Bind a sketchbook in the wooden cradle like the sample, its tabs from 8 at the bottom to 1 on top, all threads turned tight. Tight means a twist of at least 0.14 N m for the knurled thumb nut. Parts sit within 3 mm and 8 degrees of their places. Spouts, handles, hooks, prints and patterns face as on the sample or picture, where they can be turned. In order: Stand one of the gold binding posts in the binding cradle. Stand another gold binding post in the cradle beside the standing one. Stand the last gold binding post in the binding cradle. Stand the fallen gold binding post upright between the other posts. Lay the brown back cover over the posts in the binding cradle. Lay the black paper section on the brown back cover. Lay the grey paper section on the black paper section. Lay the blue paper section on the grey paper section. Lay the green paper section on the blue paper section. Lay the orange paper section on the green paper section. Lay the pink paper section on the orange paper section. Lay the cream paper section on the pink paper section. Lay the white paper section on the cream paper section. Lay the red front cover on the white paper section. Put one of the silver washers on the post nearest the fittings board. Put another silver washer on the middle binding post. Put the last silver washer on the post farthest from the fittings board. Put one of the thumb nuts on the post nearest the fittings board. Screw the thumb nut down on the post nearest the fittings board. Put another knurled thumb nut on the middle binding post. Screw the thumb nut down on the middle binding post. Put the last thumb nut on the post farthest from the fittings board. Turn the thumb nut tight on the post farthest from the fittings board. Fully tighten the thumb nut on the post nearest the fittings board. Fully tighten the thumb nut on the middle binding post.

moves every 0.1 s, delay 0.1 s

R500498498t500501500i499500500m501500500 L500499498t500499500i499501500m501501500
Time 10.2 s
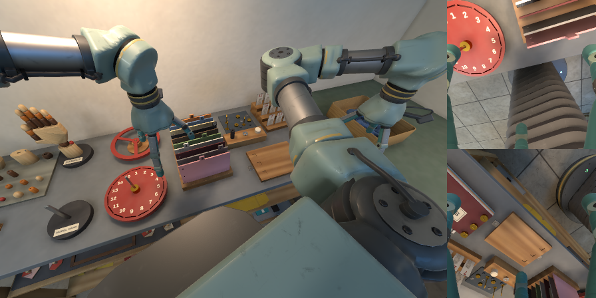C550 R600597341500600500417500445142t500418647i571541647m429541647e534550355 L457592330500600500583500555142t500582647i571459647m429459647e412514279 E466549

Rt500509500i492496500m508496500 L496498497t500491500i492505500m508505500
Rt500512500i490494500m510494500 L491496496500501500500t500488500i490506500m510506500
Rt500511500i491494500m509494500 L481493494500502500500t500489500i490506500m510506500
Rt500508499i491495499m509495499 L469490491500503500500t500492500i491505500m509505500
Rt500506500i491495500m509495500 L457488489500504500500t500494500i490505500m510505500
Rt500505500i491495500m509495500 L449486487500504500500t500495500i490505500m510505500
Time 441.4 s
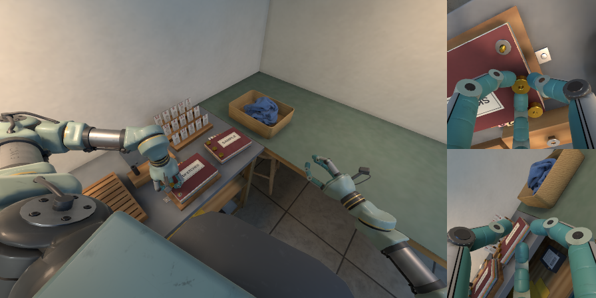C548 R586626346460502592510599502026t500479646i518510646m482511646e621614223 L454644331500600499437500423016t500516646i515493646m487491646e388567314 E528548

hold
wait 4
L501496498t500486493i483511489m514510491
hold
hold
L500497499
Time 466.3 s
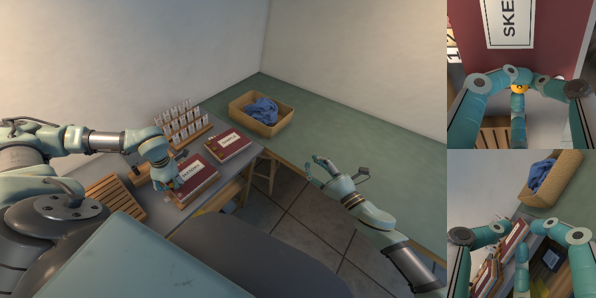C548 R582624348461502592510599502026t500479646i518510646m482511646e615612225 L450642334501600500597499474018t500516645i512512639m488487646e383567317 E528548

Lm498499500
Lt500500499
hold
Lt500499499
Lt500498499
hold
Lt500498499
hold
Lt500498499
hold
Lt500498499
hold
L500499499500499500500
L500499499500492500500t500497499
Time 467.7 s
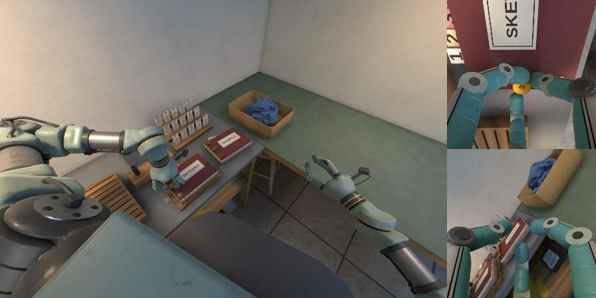C548 R586627346460502592510599502026t500479646i518510646m482511646e621614223 L454645331501600500597499475021t500518644i515509639m487485645e388570313 E528548

L500499499500483500500
L500499499500471500500
L500499500500463500500
L500499500500470500500
hold
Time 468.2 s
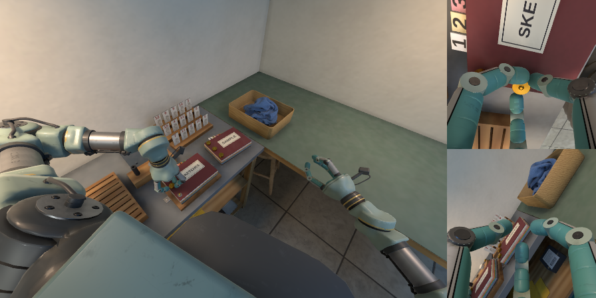C548 R586627346460502592510599502026t500479646i518510646m482511646e621614223 L454645331501600500600499502021t500517644i515509639m487485645e388570313 E528548

hold
hold
hold
Lt500505502i500486506m498506501
L499499498t500506503i498483508m499507502
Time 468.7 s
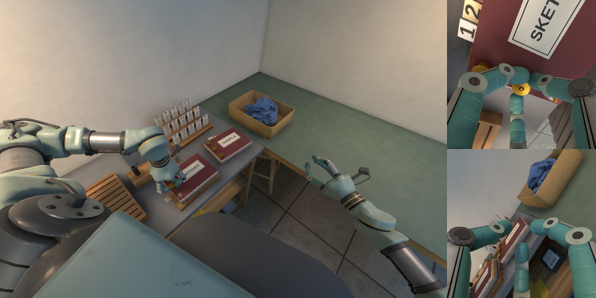C548 R586627346460502592510599502026t500479646i518510646m482511646e621614223 L454645331501600500599499517020t500517644i515509639m487485645e388571313 E528548

hold
Lt500498499i495493500m504505497
L500499498500499500500t500486494i483505490m516510489
L500500498t500478489i473511481m526516480
Lt500479489i471512479m527517479
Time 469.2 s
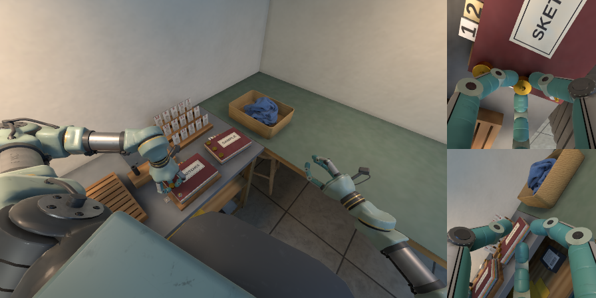C548 R582624348461502592510599502026t500479646i518510646m482511646e616612225 L450643334501600500599499517016t500517644i514496645m486491645e383568316 E528548

Lt500481490
Lt500484491i475509483m524515482
Lt500483490i474510482m525516481
Lt500482490i472511481m526516480
hold
L500498498500502500500
L500498498500508500500
L500498498500516500500
L500498498500521500500
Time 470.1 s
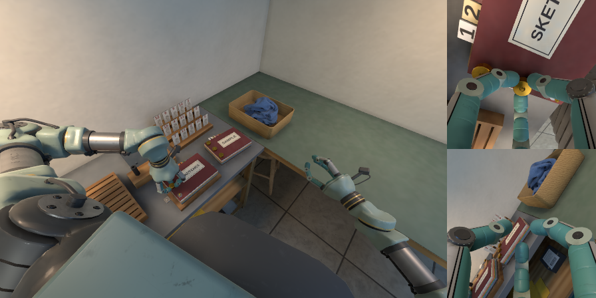C548 R586627346460502592510599502026t500479646i518510646m482511646e621614222 L454645331501600500599499511015t500516644i514496645m486491645e388570312 E528548

L500498498500523500500
L500498498500520500500
L500498498500516500500m529513480
L500498497500510500500
Li475515481m530511480
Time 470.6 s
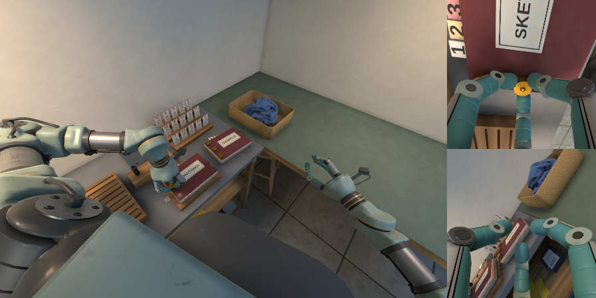C548 R586627346460502592510599502026t500479646i518510646m482511646e621614222 L454645331501600500599499486015t500516644i512493645m484494645e388570313 E528548

hold
Lm531510480
hold
hold
L500498497500505500500
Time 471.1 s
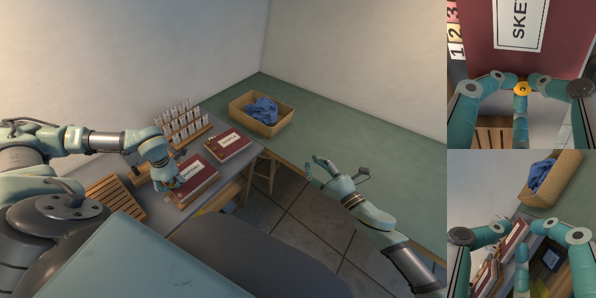C548 R586627346460502592510599502026t500479646i518510646m482511646e621614222 L454645331501600500599499483015t500516644i513494645m487490645e388570313 E528548

L500498498500508500500
Li475515480m527515480
L500498498500504500500
hold
hold
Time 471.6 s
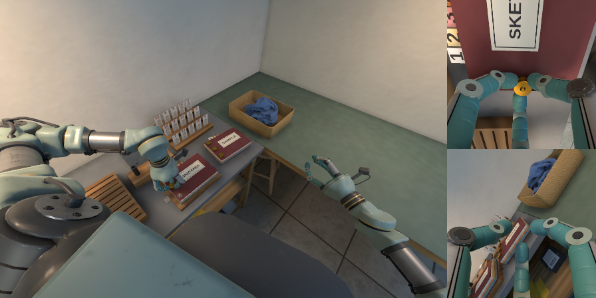C548 R586627346460502592510599502026t500479646i518510646m482511646e621614222 L454645331501600500597499477015t500516644i513494645m487490645e388570313 E528548

L500498497
L500498497500501500500
L500498497500504500500
L500498497500507500500
L500498497500508500500
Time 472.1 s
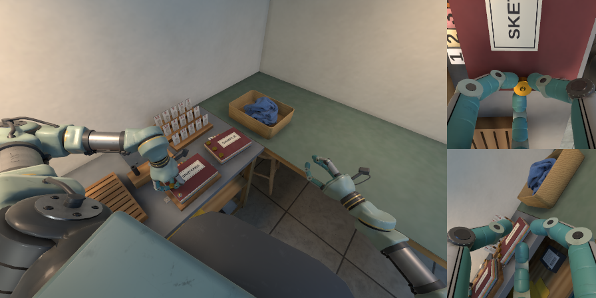C548 R586627346460502592510599502026t500479646i518510646m482511646e621614222 L454645331501600500597499475015t500516644i513494645m488490645e388570313 E528548

Lt500481489i475516481m526515481
hold
hold
hold
L500498497500504500500
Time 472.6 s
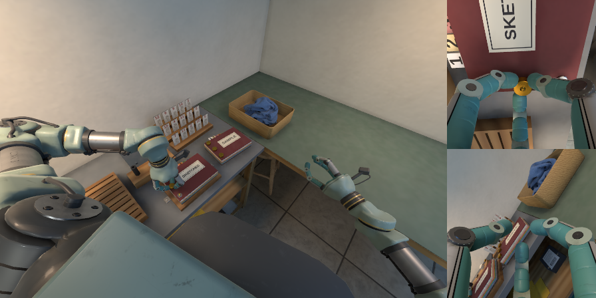C548 R586627346460502592510599502026t500479646i518510646m482511646e621614222 L454645331501600500595499470015t500516644i513495645m488490645e388570313 E528548

L500498497500507500500
L500498497500507500500
hold
Li476517481
hold
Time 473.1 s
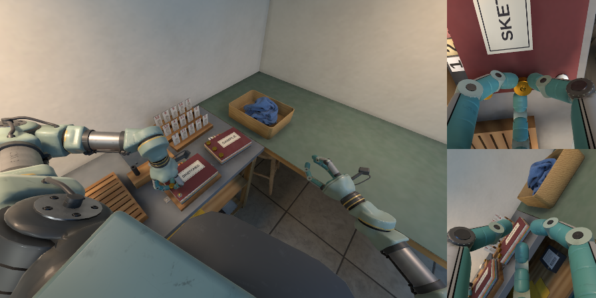C548 R586627346460502592510599502026t500479646i518510646m482511646e621614222 L454645331501600500593499464015t500516644i512494645m487490645e388569313 E528548

hold
L500498497500505501500
L500498497500508501500
L500498497500508500500
Li477518481
hold
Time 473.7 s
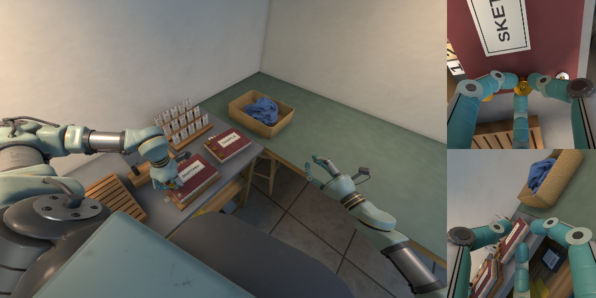C548 R586627346460502592510599502026t500479646i518510646m482511646e621614222 L454645331501600500591499458015t500517644i512494645m487491645e388570313 E528548

hold
L500498497500505500500
L500498497500508500500
L500498497500508500500i478519481m527513481
hold
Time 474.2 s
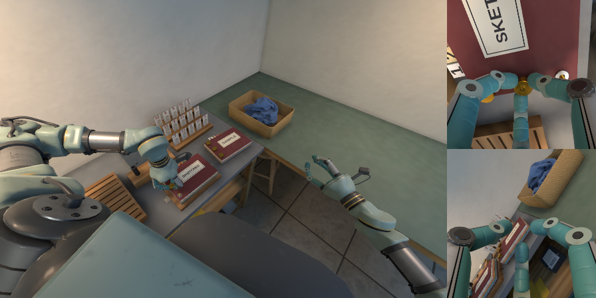C548 R586627346460502592510599502026t500479646i518510646m482511646e621614222 L454645331501600500588499453015t500517644i512494645m487491645e388569313 E528548

hold
hold
L500498497500505501500
L500498497500508501500
L500498497500508500500
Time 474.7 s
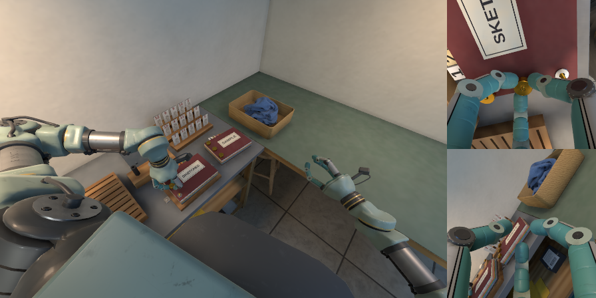C548 R586627346460502592510599502026t500479646i518510646m482511646e621614222 L454645331501600500586500449015t500517644i513494645m487491645e388569313 E528548

Li478520481m527512481
hold
hold
L500498497500505500500
L500498497500509500500
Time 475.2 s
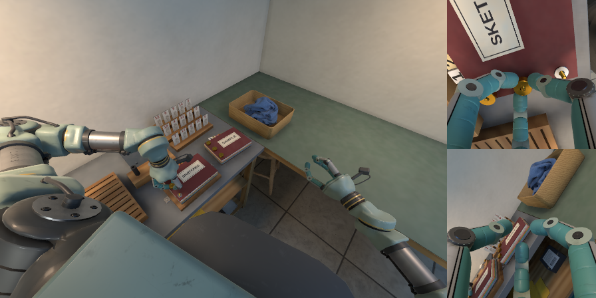C548 R586627346460502592510599502026t500479646i518510646m482511646e621614222 L454645331501600500583499444015t500517644i513495645m487491645e388569313 E528548

hold
hold
hold
hold
L500498497499505501500
L500498497499509501500
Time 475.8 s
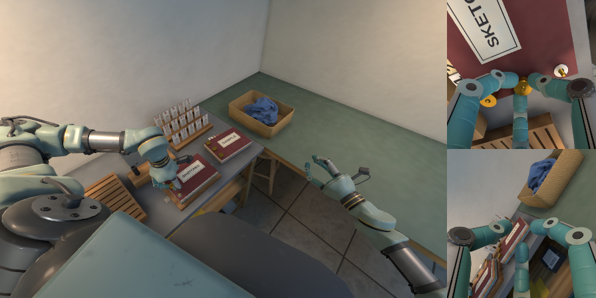C548 R586627346460502592510599502026t500479646i518510646m482511646e621614222 L454645331501600500580499439015t500517644i513495645m487491645e388569313 E528548

hold
L499498497500505500500
hold
hold
hold
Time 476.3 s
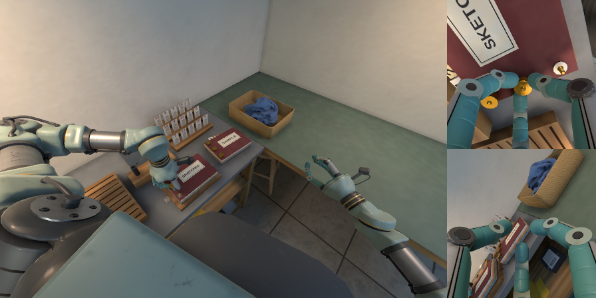C548 R586627346460502592510599502026t500479646i518510646m482511646e621614222 L454645331501600500575499434015t500517644i513495645m487491645e388569313 E528548

L500498497500505500500
L500498497500508500500t499480488i478520481m526513482
L500498497500508500500
hold
hold
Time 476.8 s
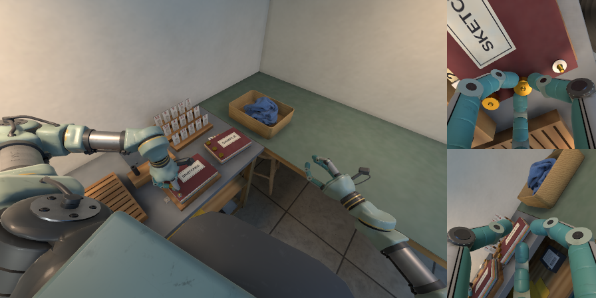C548 R586627346460502592510599502026t500479646i518510646m482511646e621614222 L454645331501600500571499429015t500517644i513495645m487491645e388569313 E528548

hold
L499498498500505500500t499481489i476513483
L499498500500508500500t499482489i481498491m525517480
L499498502501508500500t500483491i477496489m523519482
hold
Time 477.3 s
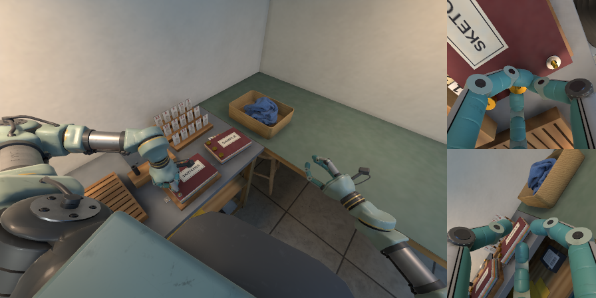C548 R582624348461502592510599502026t500479646i518510646m482511646e616612225 L450643333501600499565499424013t500513642i510511638m491488644e383566317 E528548

Li476496488
Li476497488m523519482
Lm523520482
hold
Lt500491496i488501494m512511492
L500499503t500499500i499500500m501500500
Lt500501500i501499500m499499500
Lt500502499i502498500m498498499
Lt500503499i503497500m497498499
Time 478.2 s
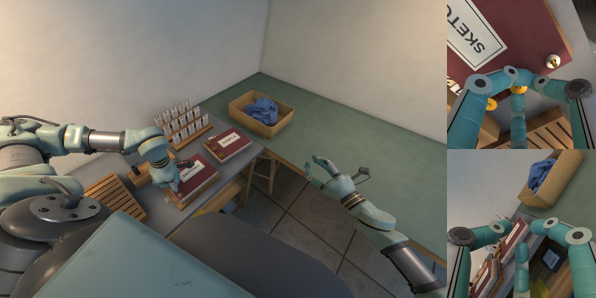C548 R582624348461502592510599502026t500479646i518510646m482511646e615612225 L450642333500600499564499423016t500515644i511512639m489487646e383566317 E528548

Lt500509501i511490503m491496500
Lt500513502i514481506m490498501
Lt500512503i517479508
Lt500505502i508483506m494501501
Li501490503
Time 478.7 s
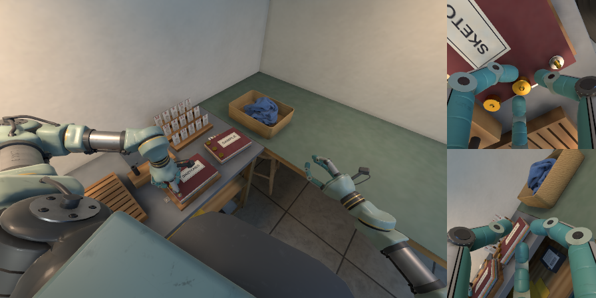C548 R586627346460502592510599502026t500479646i518510646m482511646e621614223 L454645331500600500564499423036t500527645i524496644m479485646e388569314 E528548

Lt500501501i497494501m499502500
Lt500496499i492500499m506505498
Lt500499500i499498500m499500500
Li500498501
L500497499i502498501
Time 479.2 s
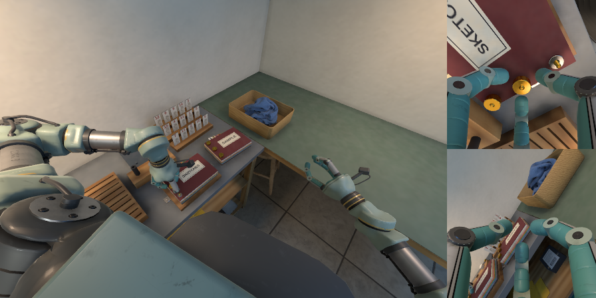C548 R582624348461502592510599502026t500479646i518510646m482511646e616612225 L450642334500600500564500423035t500527646i522488646m479488645e383566317 E528548

L500494499t500502501i502498501
L500491499t500501500i502498501
L500486499i501499500
L500483499
L500480499i500501500
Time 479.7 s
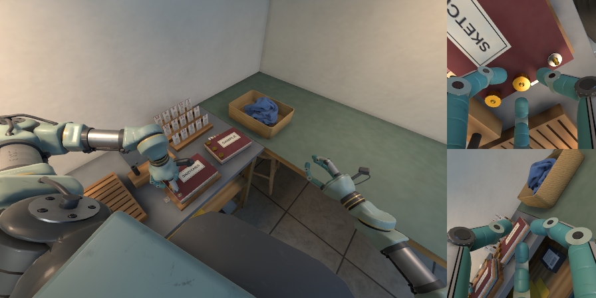C548 R582624348461502592510599502026t500479646i518510646m482511646e616612225 L450640334500600500564500423040t500528646i524485647m476486646e383565317 E528548

L500482498
hold
hold
hold
hold
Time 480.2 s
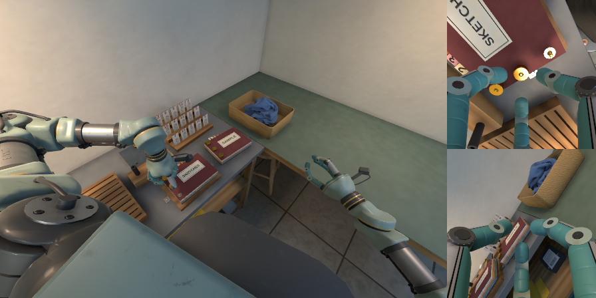C548 R582624348461502592510599502026t500479646i518510646m482511646e616612225 L450635334500600500564500423040t500528646i524486647m476486646e382563317 E528548

L498493501500499500500t500497500i496502500m503502500
L495488505500498500500t500496500i495502500
L486482514500495500500t500496500i496502500m504502500
L477479524500492500500i496502498m503501499
L467479533500488500500t500492497i488507495m511506496
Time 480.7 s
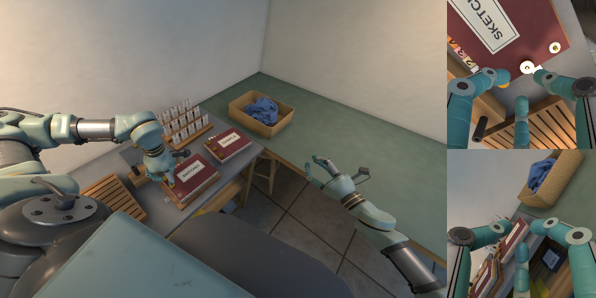C548 R586627346460502592510599502026t500479646i518510646m482511646e621614223 L451634334500600500567499426032t500524646i520488647m479488646e386563312 E528548

L461481540500486500500t500498500i497502499m502501500
L457485543500484500500t500494498i492505497m507505497
L456489544500484500500t500503502i506497503m496498503
L456493544501484500500m496498502
L457498544501484500500i507496503
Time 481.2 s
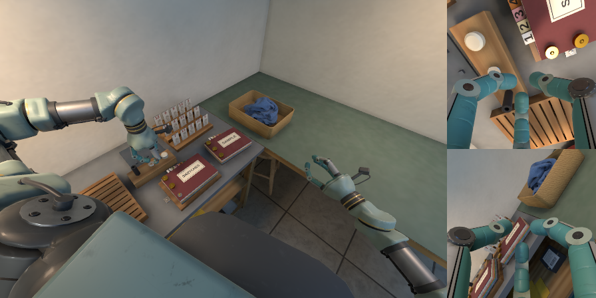C548 R582624348461502592510599502026t500479646i518510646m482511646e616612225 L430625354501600499581499441021t500520646i515492645m484491645e377553310 E528548

L457501544501484501500
L457503544500484501500
L457505543500484501500
L458507542500485500500
L459513541501485501500
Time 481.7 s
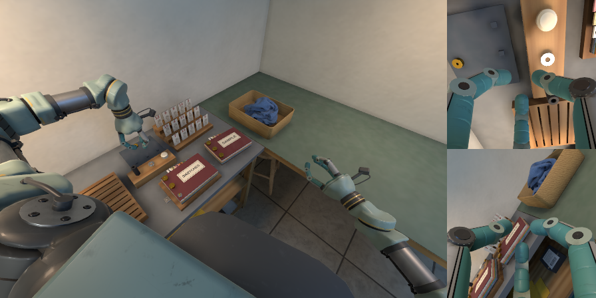C548 R582624348461502592510599502026t500479646i518510646m482511646e616612225 L412626373501600499592499462029t500522647i520489647m480489647e378554312 E528548

L461519539501486501500
L463527537501486501500
L465531536501487501500
L468534532501488501500
L474532526501490501500
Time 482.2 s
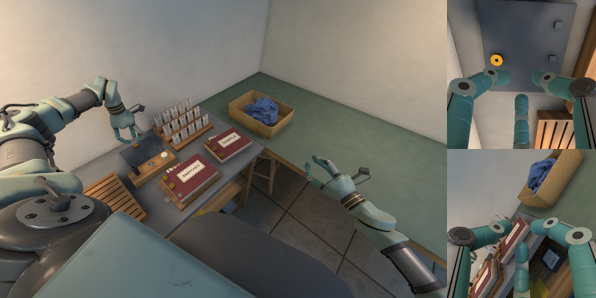C548 R582624348461502592510599502026t500479646i518510646m482511646e616612224 L395636390501600499598499481029t500522647i520489647m480489647e386563320 E528548

L482526517
L490518508501497501500
L496509502
hold
L500500499
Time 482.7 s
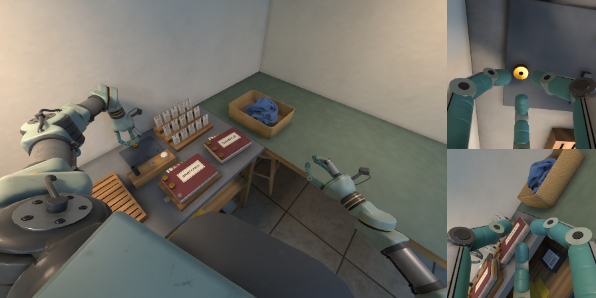C548 R586627345460502592510599502026t500479646i518510646m482511646e621614222 L393649393500600500599500489029t500522647i520489647m480489647e399574324 E528548

hold
hold
hold
L501503499
L502508499
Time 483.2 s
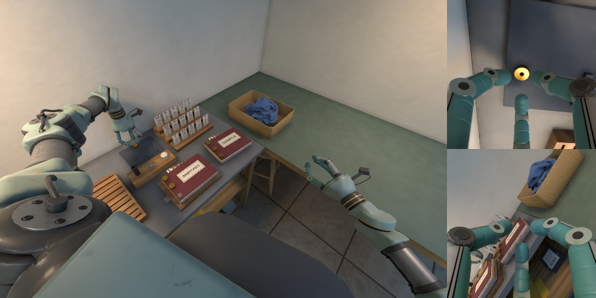C548 R586627346460502592510599502026t500479646i518510646m482511646e621614222 L393649393500600500599500489029t500522647i520489647m480489647e400574324 E528548

L502514498
L501515498
L500513498
L500510498
hold
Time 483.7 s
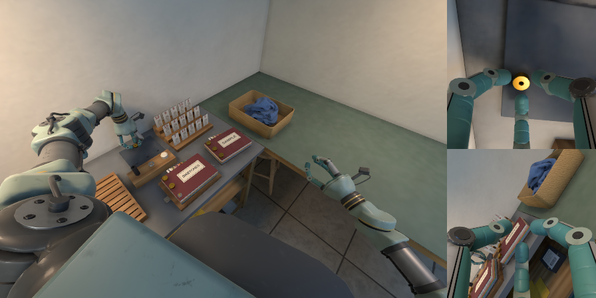C548 R586627346460502592510599502026t500479646i518510646m482511646e621614222 L393655393500600500599500489029t500522647i520489647m480489647e403577325 E528548

L501501498
L501499499
hold
hold
hold
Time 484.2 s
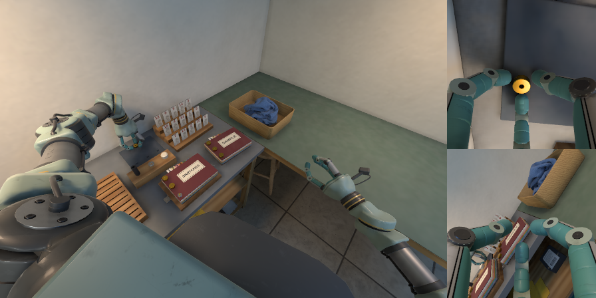C548 R582624348461502592510599502026t500479646i518510646m482511646e616612224 L389653397500600500599500489029t500522647i519489647m480489647e399575329 E528548

Lt500495500i496503500m504502500
hold
Lt500495500i495503500m505502500
Lt500495500i495503500m505502500
Lt500495500i495503500m505503500
Lt500500499i494503500m500500499
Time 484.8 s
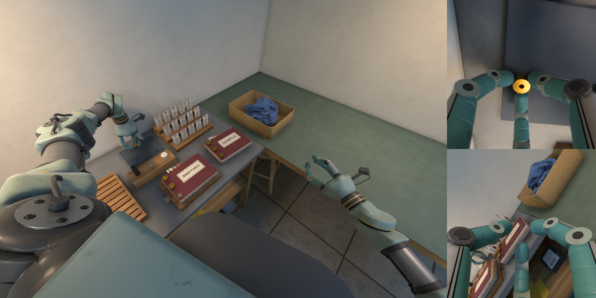C548 R586627346460502592510599502026t500479646i518510646m482511646e621614222 L393656393500600500599500489021t500517647i516491647m484490647e403578326 E528548

Lt500497499i496502498m503502498
Lt500495498i494503497m506504497
L501498497t500495498
L501494497i495503497
L500490497m505503498
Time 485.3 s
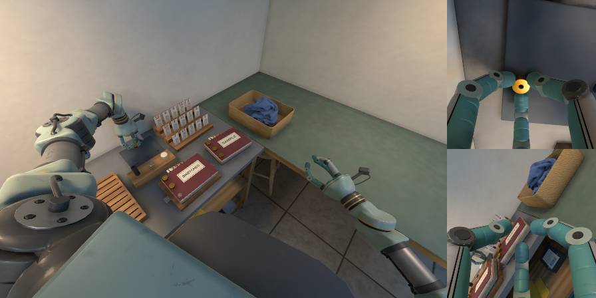C548 R586627346460502592510599502026t500479646i518510646m482511646e621614222 L393656393500600500599500489018t500516647i514491647m484491647e403578325 E528548

L500486498
L500485498500499500500
L502484497500498500500
L506481493500495500500
L511475487500491500500
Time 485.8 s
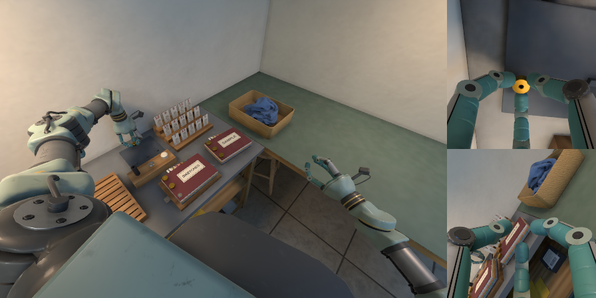C548 R586627346460502592510599502026t500479646i518510646m482511646e621614222 L394651393500600500600500490018t500516647i514492647m484491647e400575324 E528548

L517471481500486500500
L522468475500481500500
L525468473500478500500
L526468471500477500500
L526469471499477500500
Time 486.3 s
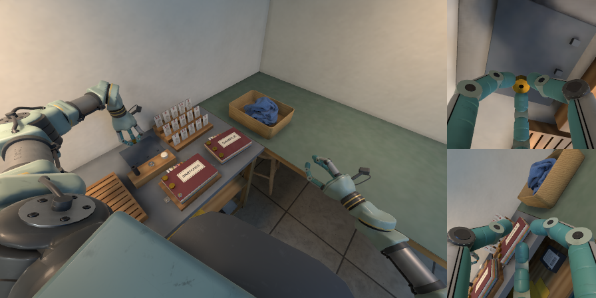C548 R582624348461502592510599502026t500479646i518510646m482511646e616612224 L398637388500600500599500513018t500516647i514492647m484491647e385563319 E528548

L526471471499477500500
L527474472500477499500
L527480472500477499500
L526485471500477499500
L526490471499477500500
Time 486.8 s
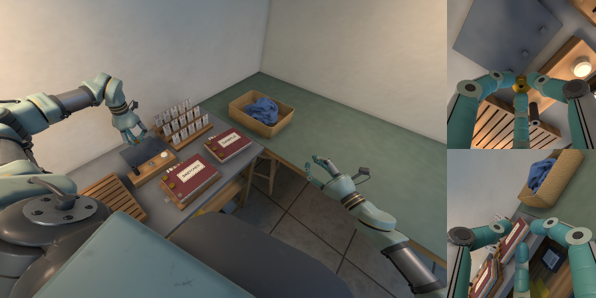C548 R582624348461502592510599502026t500479646i518510646m482511646e616612224 L408627378500600500591500542018t500516647i514492647m484491647e380557314 E528548

L526492472500477500500
L527493472500476500500
L526493472500476500500
L526493471499477499500
L526495471499477499500
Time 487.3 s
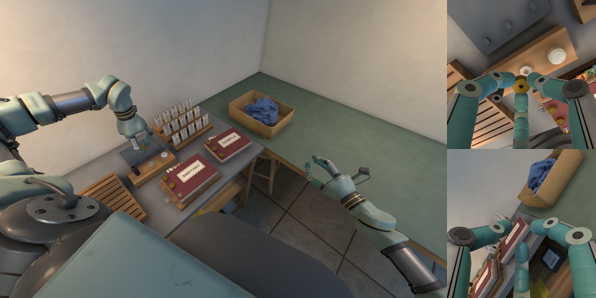C548 R582624348461502592510599502026t500479646i518510646m482511646e616612225 L420624366500600500569500573018t500516647i514492647m484491647e377553310 E528548

L526497471500477500500
L526499472500477500500
L526500472500477500500
L526502472500477500500
L527503472500477500500i496503498m506504497
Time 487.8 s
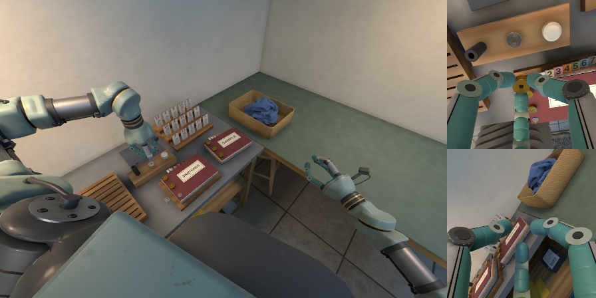C548 R582624348461502592510599502026t500479646i518510646m482511646e616612225 L430623355500600500544500590018t500516647i514492647m484491647e377552310 E528548

L527504472500477500500
L527504472500476499500
L526503472500476499500
L526503471499477500500
L526504471499477500500
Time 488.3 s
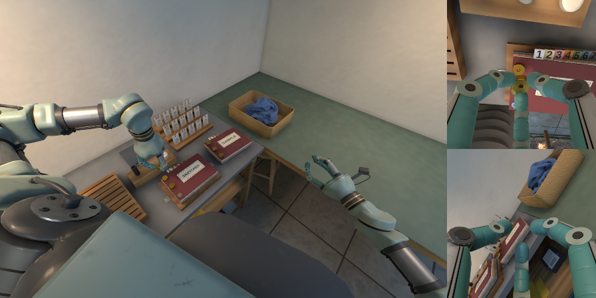C548 R582624348461502592510599502026t500479646i518510646m482511646e616612225 L441625344500600500511500599018t500516647i515492647m485491647e379556312 E528548

L526504472500477500500
L526504472500477500500
L526504472500477500500e517522515
L525507473500478500500
L522511476500480500500
